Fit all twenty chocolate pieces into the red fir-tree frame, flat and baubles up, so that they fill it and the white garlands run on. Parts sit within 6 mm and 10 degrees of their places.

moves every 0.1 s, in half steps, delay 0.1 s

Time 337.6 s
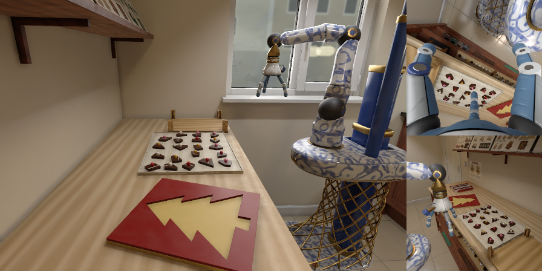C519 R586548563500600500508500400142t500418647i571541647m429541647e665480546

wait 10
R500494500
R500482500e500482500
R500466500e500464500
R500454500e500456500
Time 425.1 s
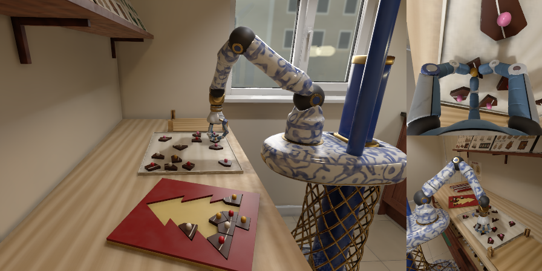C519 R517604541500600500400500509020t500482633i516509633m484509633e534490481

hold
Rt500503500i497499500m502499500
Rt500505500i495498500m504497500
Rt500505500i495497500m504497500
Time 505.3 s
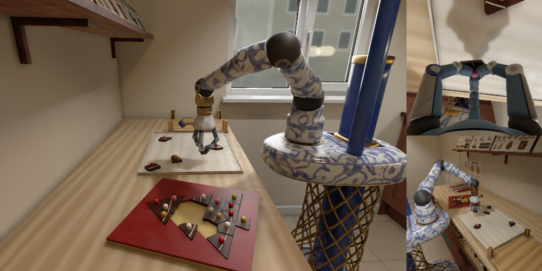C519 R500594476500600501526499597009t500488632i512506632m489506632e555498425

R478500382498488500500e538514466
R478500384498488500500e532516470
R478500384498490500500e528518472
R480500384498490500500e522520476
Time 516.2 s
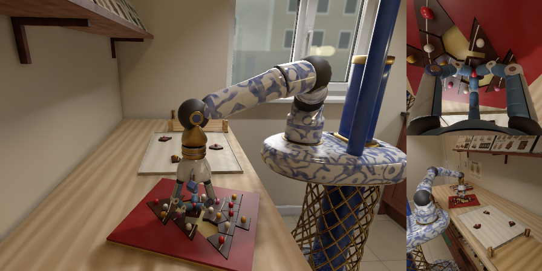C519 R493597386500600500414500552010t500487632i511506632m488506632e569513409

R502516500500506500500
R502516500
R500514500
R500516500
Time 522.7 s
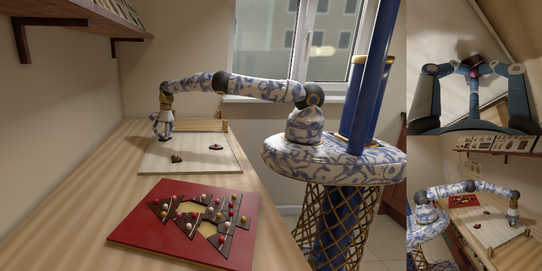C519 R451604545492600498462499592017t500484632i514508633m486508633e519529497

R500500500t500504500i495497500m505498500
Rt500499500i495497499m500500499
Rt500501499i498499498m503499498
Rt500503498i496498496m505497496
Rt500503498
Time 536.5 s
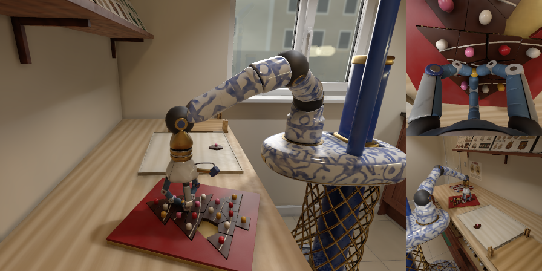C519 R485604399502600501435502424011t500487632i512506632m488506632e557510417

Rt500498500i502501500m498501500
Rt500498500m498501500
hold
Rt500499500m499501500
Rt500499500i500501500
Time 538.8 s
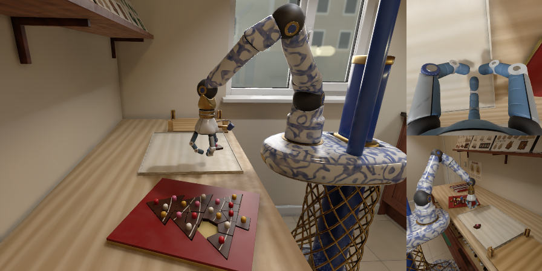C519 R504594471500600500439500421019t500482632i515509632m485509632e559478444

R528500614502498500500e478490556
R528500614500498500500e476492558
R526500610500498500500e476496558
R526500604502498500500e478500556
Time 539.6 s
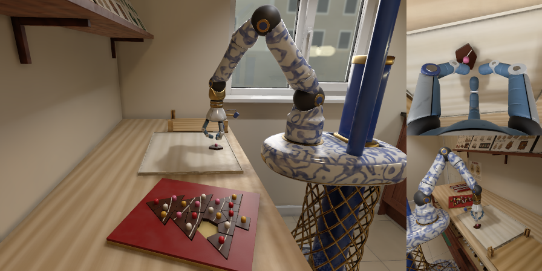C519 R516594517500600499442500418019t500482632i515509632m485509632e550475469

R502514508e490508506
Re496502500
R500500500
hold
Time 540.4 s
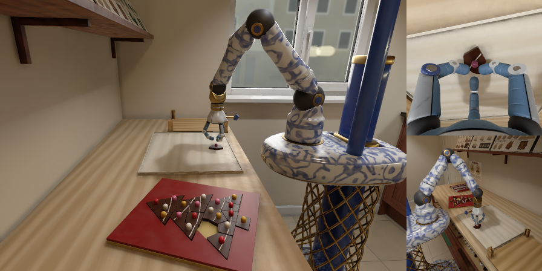C519 R517599520500600500442500419019t500482632i515509632m485509632e546477472

R502526500
R502518498
R500508500
hold
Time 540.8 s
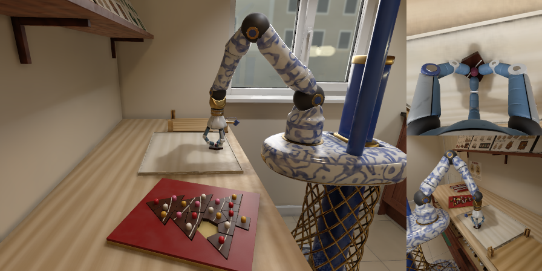C519 R517604519500600500442500418019t500482632i515509632m485509632e543480473

R500500500
Rt500503500i498499500m502499500
Rt500505500i496498500m504498500
R500500500t500505500
Rt500504500i496498500m504498500
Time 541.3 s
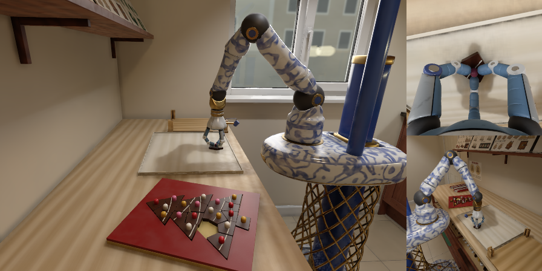C519 R517605519500600500442500419013t500486632i513508632m487508632e543480474

Rt500499500i496497500m502499500
Rt500501499i498499499m502499499
Rt500503497i496497496m505497496
Ri496498496m504498496
Rt500502499i497499498m503498498
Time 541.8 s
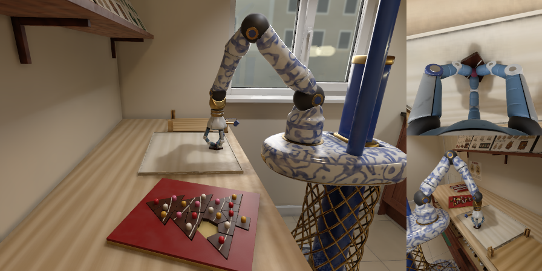C519 R517605519500600500442500418010t500487632i511506632m489507632e543480474

hold
hold
R500474498500502500500i497498498m503498498
R498450488500504500500
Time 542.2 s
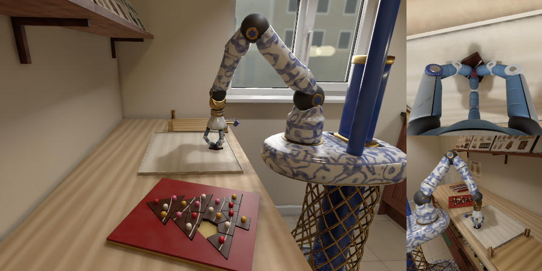C519 R517604519500600500442500419010t500487632i511506632m488506632e543480474

R496448454500512500500e542474452
R494460418500520500500t500503498i496498497m504498497e546480432
R490476392500526500500e544488424
R490490382500530498500e538498424
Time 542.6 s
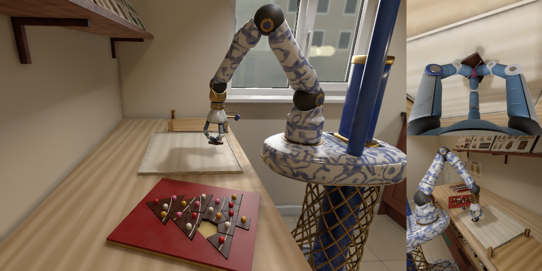C519 R515594506499600500433500426010t500487632i511506632m489506632e552474464

R490498380500534498500e536506424
R490502380500536500500e538510426
R490502380498538500500e538514430
R490500380498540500500e538520432
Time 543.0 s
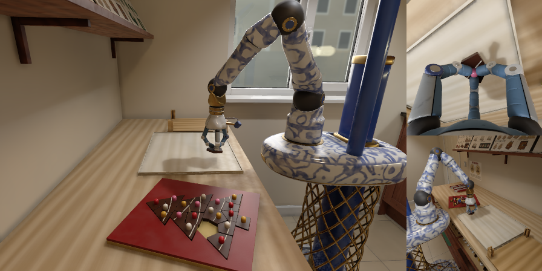C519 R513594479500600501416500446010t500487632i511506632m489506632e561475447

R488500380500542500500e540524432
R490500380500542500500e538528436
R490500380498542500500e536532440
R488500380498542500500e534536444
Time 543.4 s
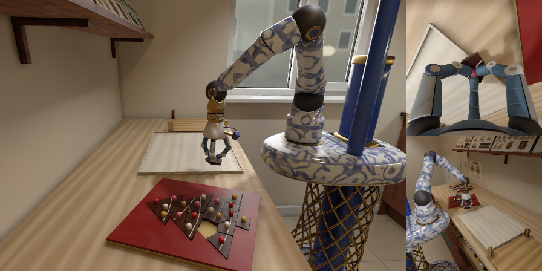C519 R510594452500600501403500475009t500487632i511506632m489506632e570481431

R488500380498542500500e532540448
R488500380498542500500e528542452
R486500380498540500500e522544456
R486500380498538500500e516546460
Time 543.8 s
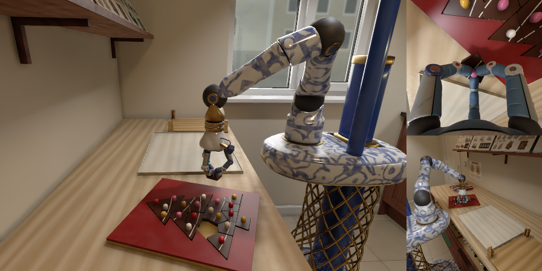C519 R508593425500600501400500506009t500487632i511506632m489506632e578490419

R486500380498538500500e512548464
R486500380498536502500
R486502384498532500500
R486502390498528500500
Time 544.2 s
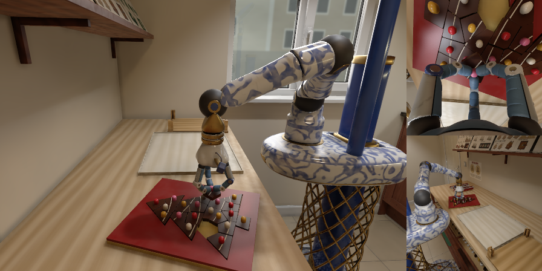C519 R505594398500600501406500533009t500487632i511506632m489506632e581501410

R488502404498524500500e486546484
R490504422498518500500e484542488
R490512450498512502500e484530494
R492520476e488522496
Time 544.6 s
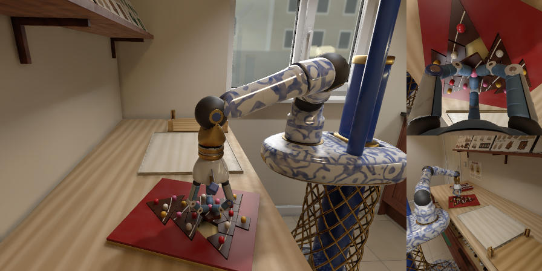C519 R503595378500600501412500548009t500487632i511506632m489506632e577511406

R494514492496502500500
hold
hold
hold
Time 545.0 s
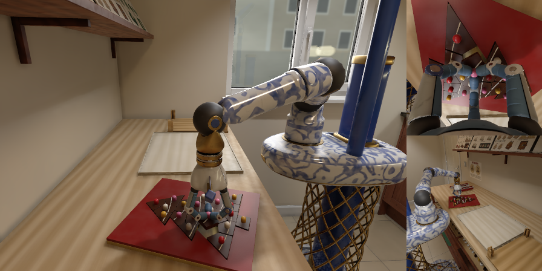C519 R502597376500600500413500550009t500487632i511506632m489506632e576514406

R500510500
R500518498
R498518498
R498516500m503497497
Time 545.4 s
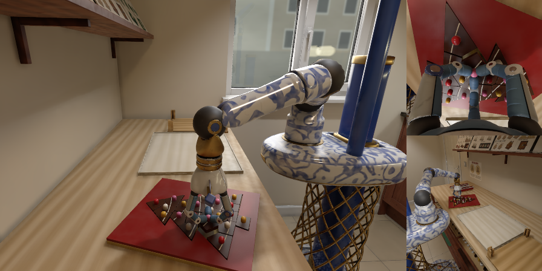C519 R502600376500600500413500549009t500487632i511506632m489506632e575515406

R500514502
R500512500
R500510500500498500500
R500510502t500502499i497498498m503498499
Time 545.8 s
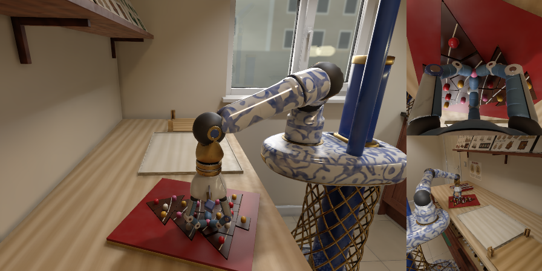C519 R502603376500600500413500549009t500487632i511506632m488506631e575517405

R500506502500498500500t500501500i499499500m501499500
Rt500499500i501500500m499500500
Rt500499500i501501500m499501500
Rt500498499i502501499m498501499
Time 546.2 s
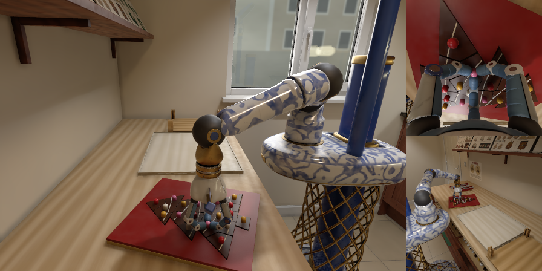C519 R502604376500600500412500548012t500486632i512507632m487507632e575517405

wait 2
Rt500499501i501501501m499501501
Rt500499501i501501501
Rt500499501i501501501
hold
Rt500499500
Ri501500500
R500496500
R500476500
R500450500t500497500i503502500m497502500
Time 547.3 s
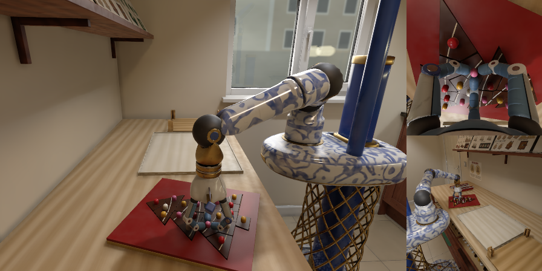C519 R502604376500600500412500548017t500483632i515508632m486508632e575517405

R498424502500504500500t500492500i507504500m492505500e506468508
R494406504500508500500t500487500i512507500m488507500e506464512
R488396512500512500500t500486504i514509506m486509506e496458518
R478394522500514498500t500486509i516509512m485509512e486460524
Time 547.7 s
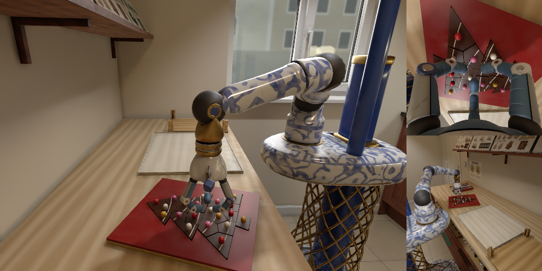C519 R502588376500600500414500551033t500475633i521512632m479512632e576510407

R460406540500516498500t500482513i512507511m488507511
R442428556502516500500t500481509i516509508m484509508
R430458568502516500500t500484505i516509504m484509504
R424484574500516500500t500485501i517510502m483510502
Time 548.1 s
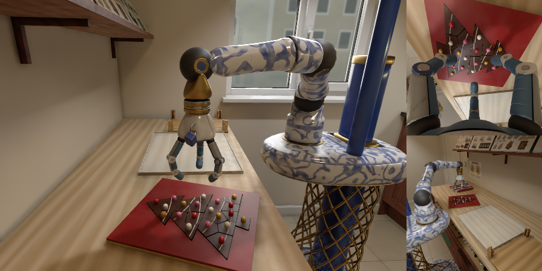C519 R493568385500600500421500561075t500453645i539522645m461522645e570503413

R428498570500514500500t500482500i516509500m484509500
R438500562500512500500t500484500i516509500m484509500
R450500550500508500500t500480500i516509500m484509500e458516522
R462500538500504502500t500488500
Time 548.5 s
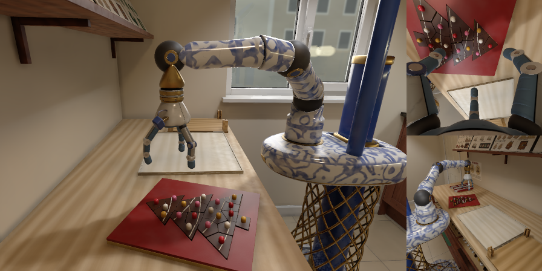C519 R478566400501600500428500569121t500432647i560534647m440534647e557504420

R480500520t500492499i505503499
Rt500496499
R500500500t500498500
hold
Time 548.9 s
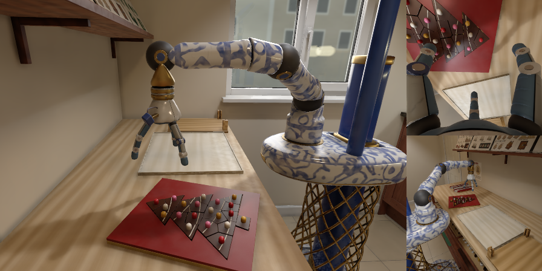C519 R473566405500600500429500570142t500418647i570541647m429541647e553506422

Rt500501500
hold
hold
hold
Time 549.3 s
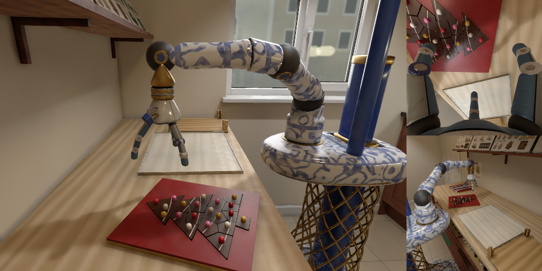C519 R473566405500600500429500570142t500418647i571541646m429541647e553506422

hold
hold
hold
